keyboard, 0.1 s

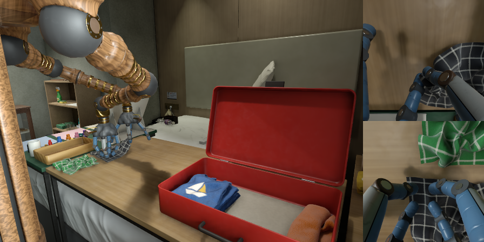R -438 462 1240, 0 100 0, -11 0 99, 35, tips 0 -27 179, 27 0 179, 0 27 179, -27 0 179. L -340 434 1394, 0 100 0, 12 0 -99, 0, tips 0 11 182, 116 0 177, 0 -6 182, -115 0 177. Base. Camera 502, -1 23 97, 100 4 0

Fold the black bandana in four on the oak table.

R> d1 f4 s1
